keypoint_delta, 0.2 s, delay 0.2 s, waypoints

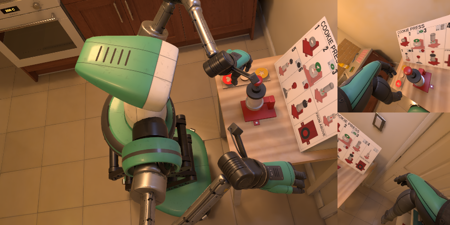R 127 844 200, 0 100 0, 100 0 10, 96, tips 15 -12 123, 21 106 124, 4 106 125, -13 107 122, -28 104 102. L 80 914 573, 1 100 1, -57 2 -82, 49, tips 15 -15 124, 24 -78 126, 6 -78 126, -10 -39 63, -22 -40 56. Base. Camera 1224, -16 88 44, 98 18 0

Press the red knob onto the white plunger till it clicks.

R500500500500499500500499499 L467493494498501497502500505t500499500i500500500m500500500r500500502l501500503 B500500500
